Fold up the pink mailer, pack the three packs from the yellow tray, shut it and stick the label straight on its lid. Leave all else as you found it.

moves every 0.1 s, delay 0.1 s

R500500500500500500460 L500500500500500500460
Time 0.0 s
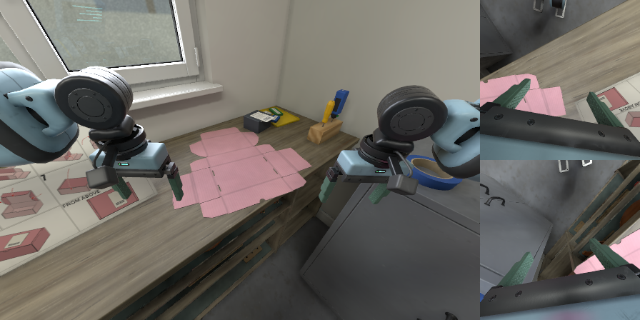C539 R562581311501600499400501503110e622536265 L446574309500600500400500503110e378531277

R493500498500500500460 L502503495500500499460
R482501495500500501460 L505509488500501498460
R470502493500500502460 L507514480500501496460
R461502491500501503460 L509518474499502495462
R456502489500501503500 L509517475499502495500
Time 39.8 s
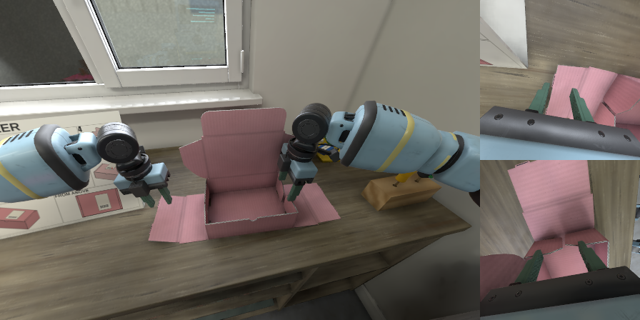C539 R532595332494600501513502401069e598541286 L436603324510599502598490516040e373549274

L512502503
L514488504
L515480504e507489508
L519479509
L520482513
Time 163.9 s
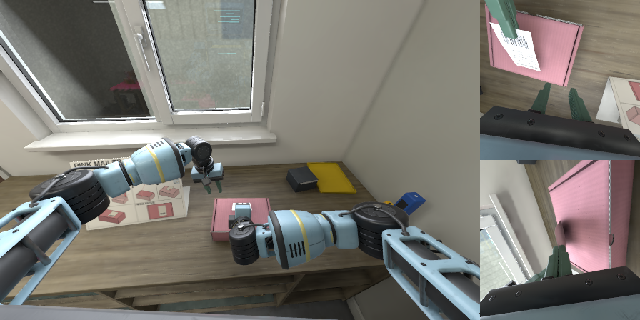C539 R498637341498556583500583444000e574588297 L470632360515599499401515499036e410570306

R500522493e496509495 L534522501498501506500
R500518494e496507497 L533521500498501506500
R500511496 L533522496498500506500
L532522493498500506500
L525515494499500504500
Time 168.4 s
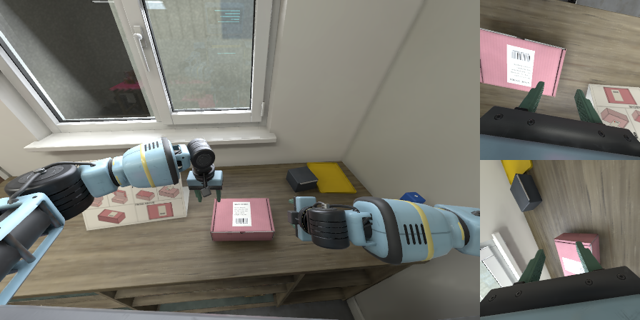C539 R542623330498576564501564424060e617566282 L466626345500600500400500499060e402565304

hold
hold
hold
hold
hold
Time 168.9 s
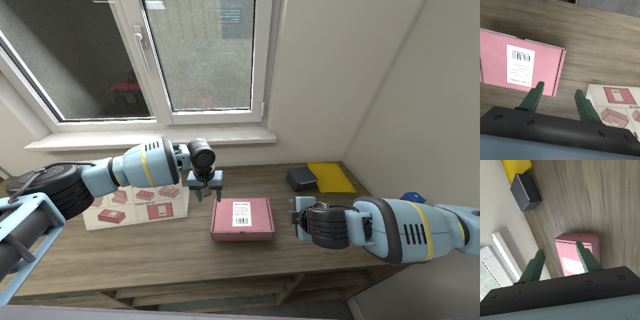C539 R542622330498576564501564424060e617566282 L466626345500600500400500499060e402565304

hold
hold
hold
hold
hold
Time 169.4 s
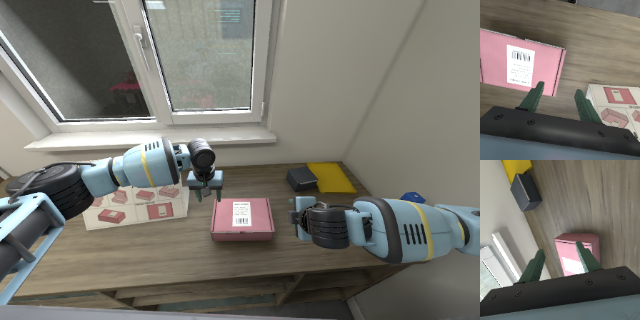C539 R542622330498576564501564424060e617566282 L466626345500600500400500499060e402565304

done
